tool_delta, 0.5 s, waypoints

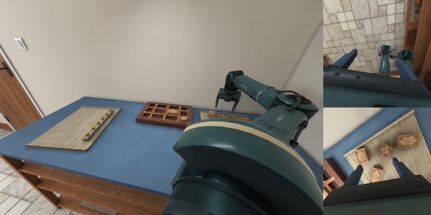R 401 354 622, 12 97 21, 87 0 -50, 85. L -379 320 -179, -1 100 0, 54 1 84, 110. Base. Head -57 30. Camera 468, 0 50 87, 100 0 0

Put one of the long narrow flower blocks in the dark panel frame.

R533618538496511514500 L500500499 B500500500 E501500
